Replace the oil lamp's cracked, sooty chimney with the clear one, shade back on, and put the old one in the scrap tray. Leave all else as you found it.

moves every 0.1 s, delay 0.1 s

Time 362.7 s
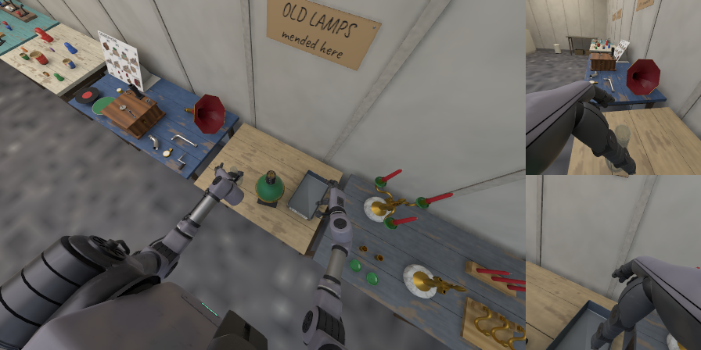C567 R576702312482587545543465584096t515488623i526605624m505606625r484606622l460602603e546653198 L463707342524577560591503460096t515512623i526395624m505394625r484394622l460398603e425653239

hold
R503500499501502500500
R507501496502505499500
R513501492503510498500
R519500488504515497500
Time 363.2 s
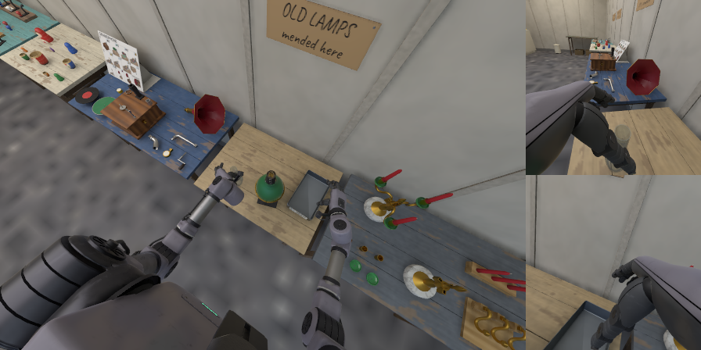C567 R578702311485586548547463581096t515488623i526605624m505606625r484606622l460602603e546653197 L463707342524577560591503460096t515512623i526395624m505394625r484394622l460398603e425653239

R523498485506517496500
R522497483507517495500
R521495482507517495500
R520493480507518496500
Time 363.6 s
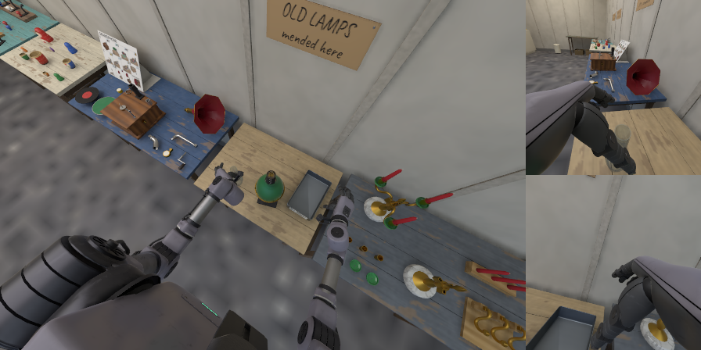C567 R589701304505581558564453561096t515488623i526605624m505606625r484606622l460602603e542654190 L463707342524577560591503460096t515512623i526395624m505394625r484394622l460398603e425653239

R520491477507518496500
R519489475507517495500
R518487474506517496500
R518485472506517496500
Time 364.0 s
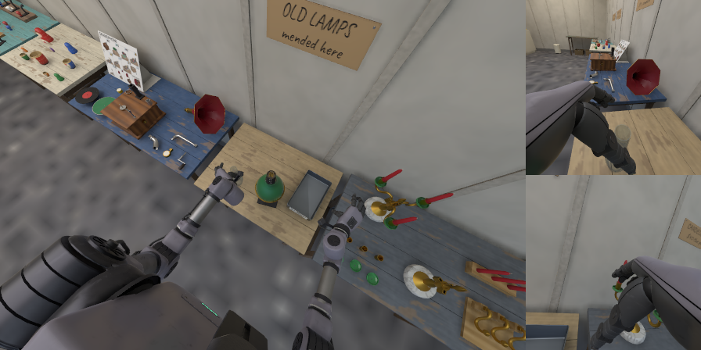C567 R599695294525574562574444537096t515488623i526605624m505606625r484606622l460602603e538655183 L463707342524577560591503460096t515512623i526395624m505394625r484394622l460398603e425653239

R516484471506518497500
R516482468506519498500
R516481467505518500500
R517479465504518502500
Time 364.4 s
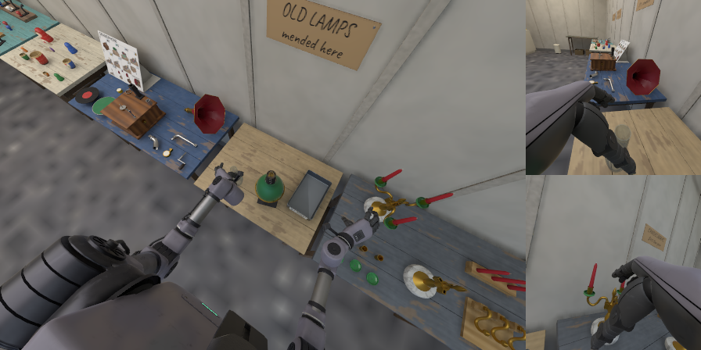C567 R607687280543568559579440511096t515488623i526605624m505606625r484606622l460602603e532655178 L463707342524577560591503460096t515512623i526395624m505394625r484394622l460398603e425653239

R517478466503517505500
R516478469503515507500
R516478474504511508500
R514479481504507509500
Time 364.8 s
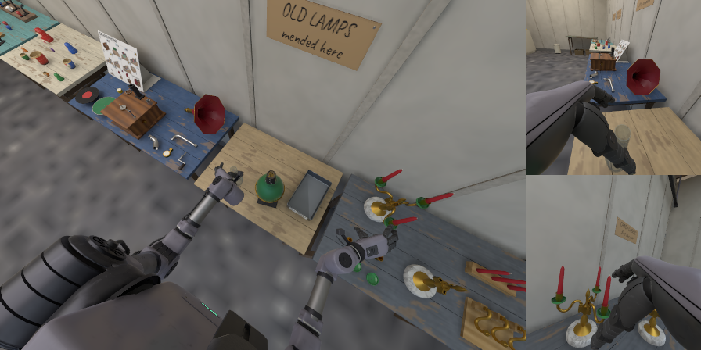C567 R615678266548570553585448491096t515488623i526605624m505606625r484606622l460602603e528654174 L463707342524577560591503460096t515512623i526395624m505394625r484394622l460398603e425653239

R513478487504504510500
R512478491505502510500
R511477495506500510500
R510476498506498509500
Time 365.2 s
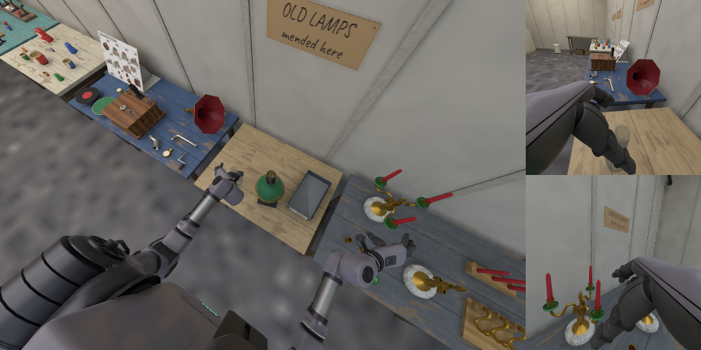C567 R620669261539572557592463485096t515488623i526605624m505606625r484606622l460602603e530654174 L463707342524577560591503460096t515512623i526395624m505394625r484394622l460398603e425653239

R509475501506495508500
R507475503506494509500
R504474505505492510500
R501474508504490510500
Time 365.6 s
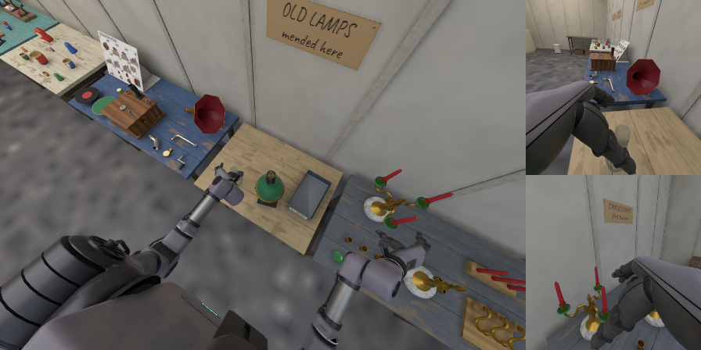C567 R622658263523571566597478491096t515488623i526605624m505606625r484606622l460602603e538655173 L463707342524577560591503460096t515512623i526395624m505394625r484394622l460398603e425653239

R498475508502488509500
R494475507501487510500
R491476505499486510500
R488480503497486509500
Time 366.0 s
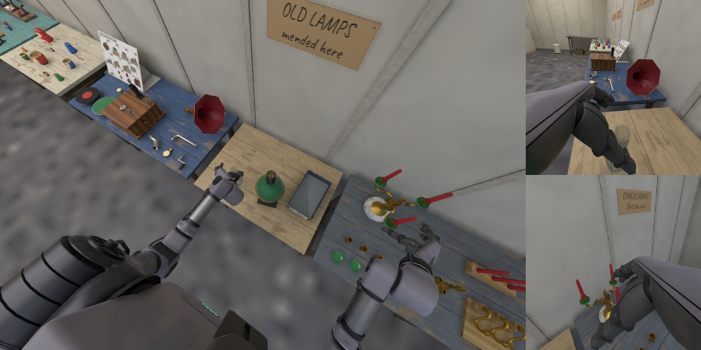C567 R619649266502572570599490507096t515488623i526605624m505606625r484606622l460602603e547654172 L463707342524577560591503460096t515512623i526395624m505394625r484394622l460398603e425653239

R489485501496488507500
R491490500496492504500
R495495500497496502500
R498499500499498501500
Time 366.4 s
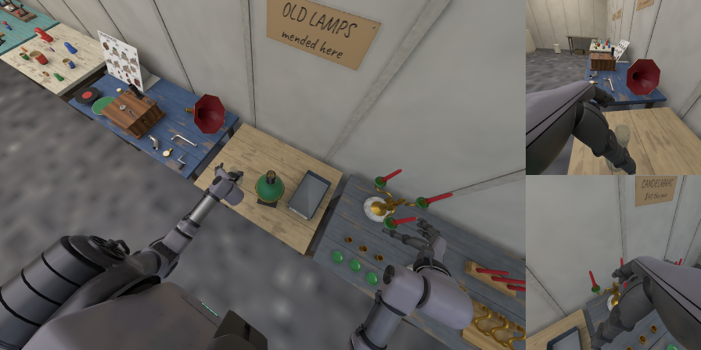C567 R614643266486575564598500522096t515488623i526605624m505606625r484606622l460602603e559652171 L463707342524577560591503460096t515512623i526395624m505394625r484394622l460398603e425653239

hold
hold
R500500500
B499500503
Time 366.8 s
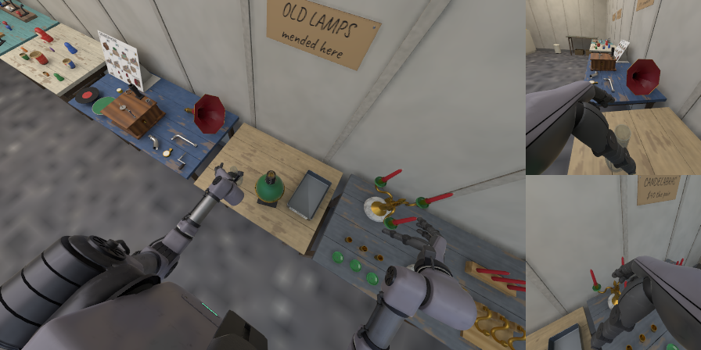C567 R614643266485575564597500523096t515488623i526605624m505606625r484606622l460602603e560651170 L463707342524577560591503460096t515512623i526395624m505394625r484394622l460398603e425653239

B498499511
B496497522
B494496532
B492495542
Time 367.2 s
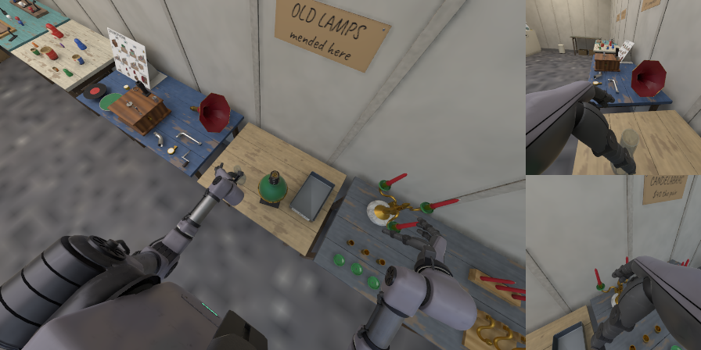C567 R613643268484575564597500525096t515488623i526605624m505606625r484606622l460602603e561651171 L459707340522577560592503462096t515512623i526395624m505394625r484394622l460398603e424653237

B490494552
B488493561
B487493567
B487492572
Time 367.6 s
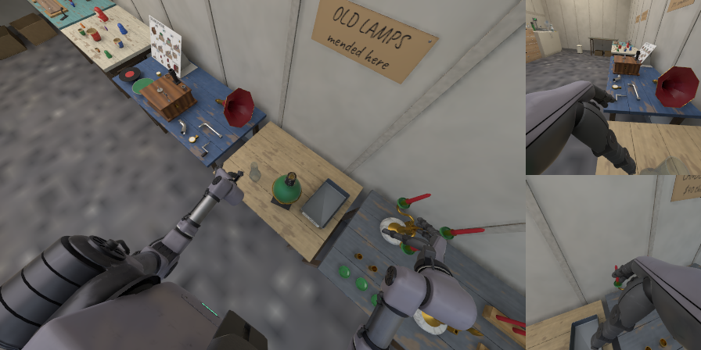C566 R606640274483575563596500526096t515488623i526605624m505606625r484606622l460602603e555648176 L452704343522577561593503463096t515512623i526395624m505394625r484394622l460398603e417650240

B486491575
B485490578
B485490581
B485491580
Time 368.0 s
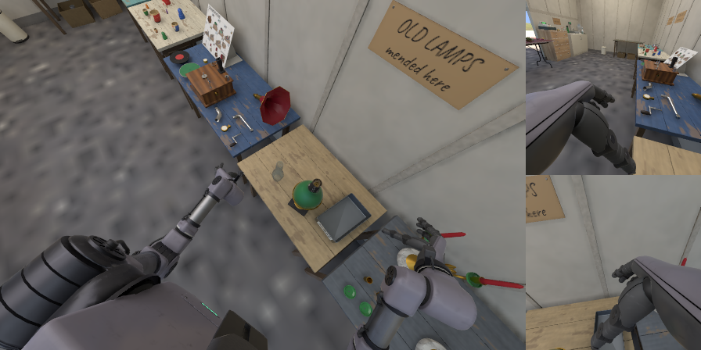C567 R603643271482575563596500528096t515488623i526605624m505606625r484606622l460602603e554651173 L448706339521577561593503464096t515512623i526395624m505394625r484394622l460398603e415653235

B486491576
B486491572
B487492568
B488493562
